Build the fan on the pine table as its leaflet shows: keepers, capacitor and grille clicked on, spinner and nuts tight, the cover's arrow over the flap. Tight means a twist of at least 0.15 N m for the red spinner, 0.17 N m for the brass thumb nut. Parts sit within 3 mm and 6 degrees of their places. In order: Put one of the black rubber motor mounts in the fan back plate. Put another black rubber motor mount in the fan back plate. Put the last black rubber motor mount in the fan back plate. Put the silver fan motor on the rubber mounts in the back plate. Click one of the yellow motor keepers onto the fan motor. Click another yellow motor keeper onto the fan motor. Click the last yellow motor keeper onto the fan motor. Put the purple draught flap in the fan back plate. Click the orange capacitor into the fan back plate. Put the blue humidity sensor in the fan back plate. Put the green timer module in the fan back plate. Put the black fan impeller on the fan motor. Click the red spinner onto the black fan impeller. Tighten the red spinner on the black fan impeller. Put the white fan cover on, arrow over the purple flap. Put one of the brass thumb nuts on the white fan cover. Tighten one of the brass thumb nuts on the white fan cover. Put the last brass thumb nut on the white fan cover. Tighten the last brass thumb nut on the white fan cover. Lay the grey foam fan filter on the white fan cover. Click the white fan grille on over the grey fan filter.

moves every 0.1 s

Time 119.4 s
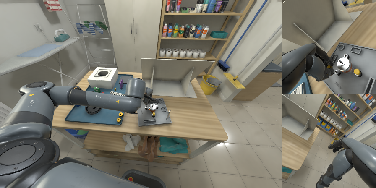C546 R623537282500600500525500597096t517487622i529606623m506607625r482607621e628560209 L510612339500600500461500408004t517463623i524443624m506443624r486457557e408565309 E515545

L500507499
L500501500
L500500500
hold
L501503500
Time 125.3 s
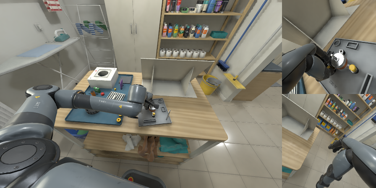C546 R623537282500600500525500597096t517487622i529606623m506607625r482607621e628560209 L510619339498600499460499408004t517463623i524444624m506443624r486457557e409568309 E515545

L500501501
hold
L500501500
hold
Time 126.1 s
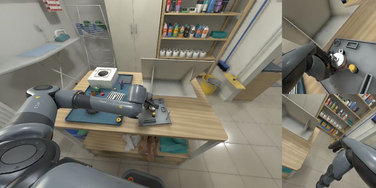C546 R623537282500600500525500597096t517487622i529606623m506607625r482607621e628560209 L511620339498600499460499408003t517463623i524443624m506443624r486457557e409569309 E515545

L501501501
hold
L501502501
hold
L501503500t502477491
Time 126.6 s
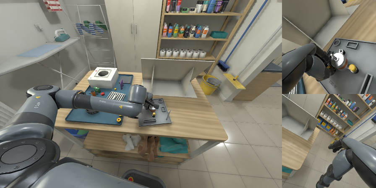C546 R623537282500600500525500597096t517487622i529606623m506607625r482607621e628560210 L511620339498600500460499408003t518464623i524444624m506444624r486457557e410569309 E515545

L501505500
L501507500
L501509500
L501511500
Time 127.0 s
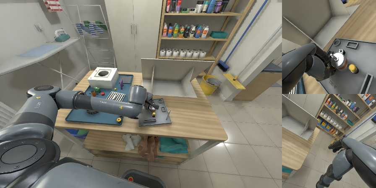C546 R623537282500600500525500597096t517487622i529606623m506607625r482607621e628560210 L511620339498600501460500408004t517465623i524445623m506444623r486457557e410569310 E515545

L500511500
hold
hold
L500505500
L500501500
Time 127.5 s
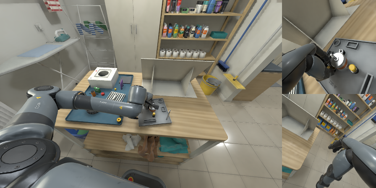C546 R623537282500600500525500597096t517487622i529606623m506607625r482607621e628560210 L511620339498600500460500409004t517465623i524445623m506444623r486457557e410569309 E515545

L501499500
L501498500
L500498500e500495501
hold
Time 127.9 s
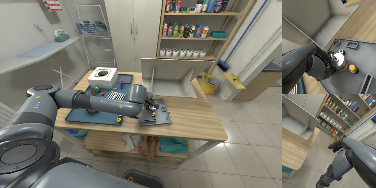C546 R623537282500600500525500597096t517487622i529606623m506607625r482607621e628560209 L511619339498600499460499408004t517464623i524444623m506444624r486457557e410568309 E515545

Li499511496m500512494
hold
hold
L500498501
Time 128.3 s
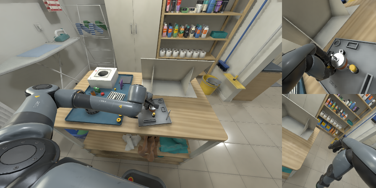C546 R623537282500600500525500597096t517487622i529606623m506607625r482607621e628560209 L511619339498600499460499408004t517464623i524444624m506444624r486457557e409568309 E515545

hold
L501498500
hold
hold
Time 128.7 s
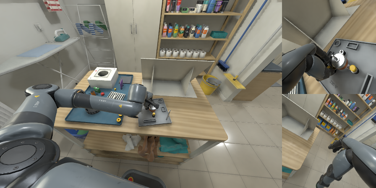C546 R623537282500600500525500597096t517487622i529606623m506607625r482607621e628560209 L511619339498600499460499408003t517464623i524444624m506444624r486457557e410568309 E515545

hold
L500497500
L500495500
L501500500
L501506500
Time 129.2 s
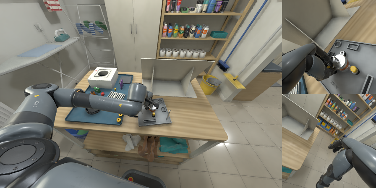C546 R623537282500600500525500597096t517487622i529606623m506607625r482607621e628560209 L511618339498600500460499408003t517464623i524444624m506444624r486457557e409567309 E515545

L500509500
L499510500
L499512500
L501511501
